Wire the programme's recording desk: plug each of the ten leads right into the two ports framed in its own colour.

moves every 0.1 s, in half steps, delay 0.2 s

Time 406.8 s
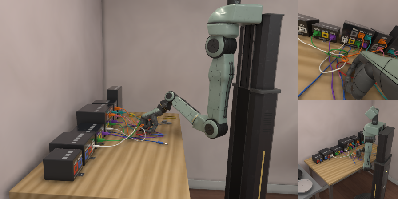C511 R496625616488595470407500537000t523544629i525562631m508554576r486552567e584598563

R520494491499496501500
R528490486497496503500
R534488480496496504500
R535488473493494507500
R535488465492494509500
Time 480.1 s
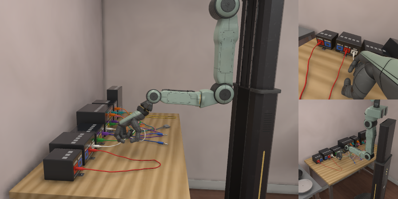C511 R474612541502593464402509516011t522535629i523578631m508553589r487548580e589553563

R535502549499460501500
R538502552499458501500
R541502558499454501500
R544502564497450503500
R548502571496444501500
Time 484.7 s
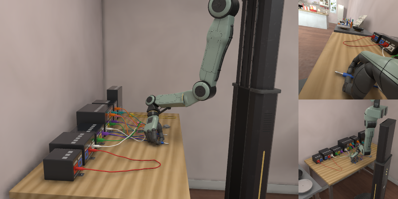C511 R515629582536591481453500412000t523541628i526566630m508553581r487548573e570551573

R500478500m500501497r500501497
R501476499
R500476500r500502499
R500476500
R501480499
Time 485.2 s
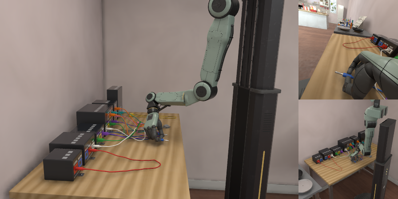C511 R515624582536591481453500412000t522541628i525567631m508554577r487550569e571552572

R501486499
R500490500
R499494501
hold
hold
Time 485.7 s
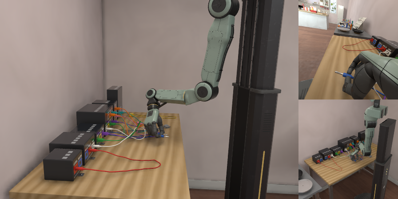C511 R515619582536591481453500412000t522541628i525567631m508554576r487552568e572552572

hold
R503500486499506499500t501505498i501495497
R506500472499510496500i501494497r500500499
R508500460499512496500t501506498
R510500453497514494500m500500499
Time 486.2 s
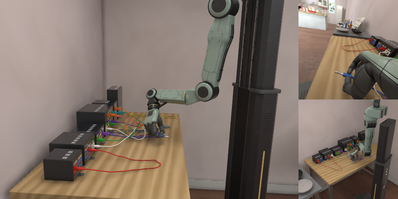C511 R515619580536591479450500413000t522541628i525567631m508554576r487552568e573552571

R511500446496516493500t501507497i501493497
R510498442494518492500i501494497
R507494442494518489500i501493497
R506488443493518487500t501508497i501492496
R504484445490518487500t502510496i502491495
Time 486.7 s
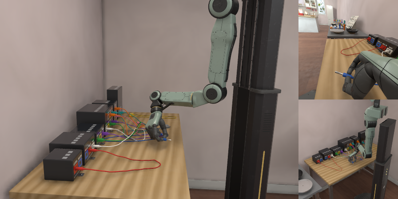C511 R518618565539587471438502421000t522541628i525566631m508554576r487552568e581553565

R503482443489516486500t502511495i502490494
R498478445489516486500t502512494i502489493
R496476448487516487500t502513494i503488493
R494472449489514489500
R493470451490514490500
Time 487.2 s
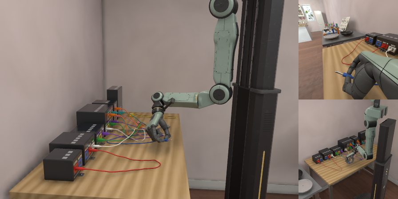C511 R518613549545578457427505432000t523541628i525566630m508554576r487552568e588553561

R490468453489512492500t502514493i497488493
R487466453490512493500
R484464453492512494500
R486464455492510494500
R484464456493508496500
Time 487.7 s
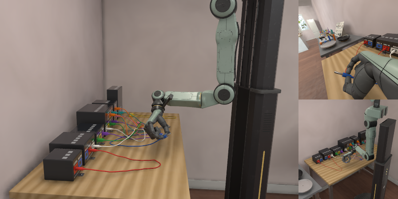C511 R516604535546570446420506440000t522542629i528565631m508554576r487552568e592552560

R482462456494508497500t504514493
R482462456494508497500
R483462460492508497500
R486466463493508499500
R489472469496506499500
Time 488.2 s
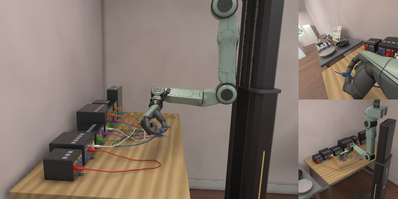C511 R511593522545565439416506446000t523542629i527566631m508554576r487552568e594552561

R491476477496504499500
R493482484496504499500t503512494i499490494
R496490490t503508496i498493496
Rt502506497i499495497
Ri501495498
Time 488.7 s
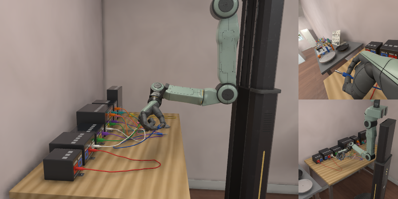C511 R508586515543562434414506450000t524542629i525566631m508554576r487552568e594552562

hold
R500500500
R499492493499502499500
R496482482497504500500
R493472473496506499500
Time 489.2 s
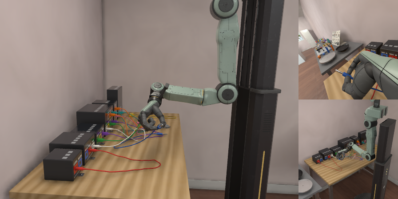C511 R508586515543562434414506450000t524542629i525567632m508554576r487552568e594552562

R491466469496506499500
R490462465494508500500
R489458460493508499500
R491458460493508499500t501507497i501493496
R491458460493510499500t501506497i501494496
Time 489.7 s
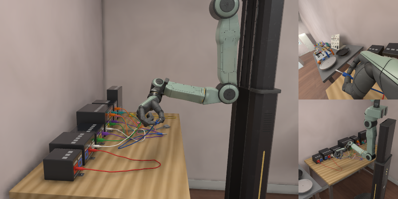C511 R505576505539558428411505455000t524542629i525567632m508554576r487552568e595552563

R491458460493510499500t501507497i501493496
R491456460493510499500t501506498i501494497
R493456462493510499500
R493456462494508500500
R490456462494508500500t501506497
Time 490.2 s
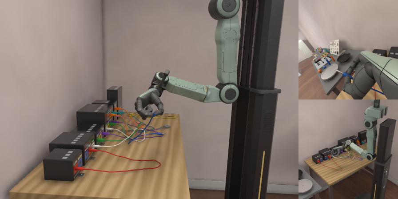C511 R503565494534553422407504462000t524541629i525567631m508554576r487552568e595552564

R490456462494510500500
R491458460494510500500
R491458460493508501500
R490456462493508501500
R489456463494510500500
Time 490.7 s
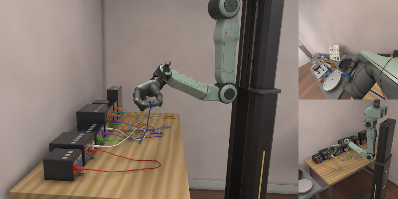C511 R500552483527549417405502470000t524541628i525567631m508554576r487552568e592552565

R489456463496510501500
R490458462496508501500
R490460467496506501500
R490468473499506501500
R493474479499506501500
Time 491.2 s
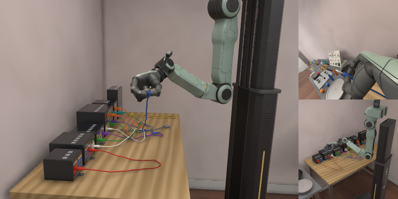C511 R497540473520546413403500478000t524541628i525567631m508554576r487552568e587553564

R494480483i501494496
R497490492497502500500
hold
hold
hold
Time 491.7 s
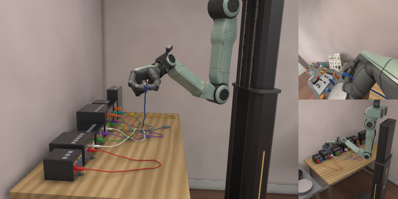C511 R495535468516545412402499481000t524541628i525567631m508554576r487552568e583553562

hold
hold
hold
hold
hold
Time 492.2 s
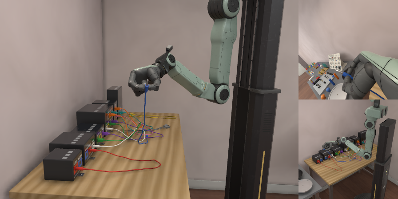C511 R495535468517544412402499481000t524542628i525567631m508554576r487552568e583553562

hold
hold
Rt500506498
hold
hold
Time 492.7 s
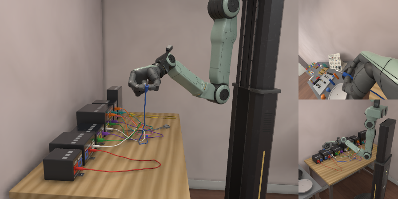C511 R495535468517544412402499481000t524542628i525567631m508554576r487552568e583553562

hold
hold
hold
hold
hold
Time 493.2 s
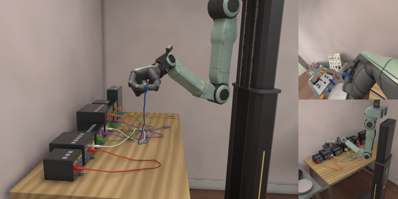C511 R495535468517544412402499481000t523542629i525567631m508554576r487552568e583553562

hold
hold
R497492492501500501500
R496482482501502501500
R493472473500504500500
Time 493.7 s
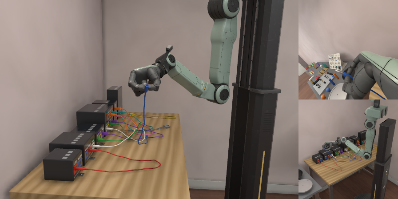C511 R495535468516545412402499481000t523542629i525567631m508554576r487552568e583553562

R489466469499506501500
R484462465499508501500
R484460462499508501500
R483458460499506501500
R483460460499506501500
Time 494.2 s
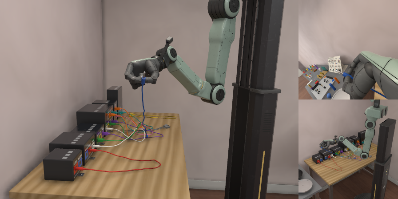C511 R492525458511544411401498487000t523542629i525567631m508554576r487552568e574552556

R484462459500508500500
R482464459500508500500
R483468463
R486474469500504500500
R489480477
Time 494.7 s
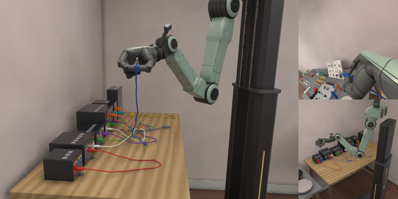C511 R487515447506544410400497492000t523542629i525567631m508554576r487552568e564549546

R491484483500502500500
R496492490
R500498497
hold
hold
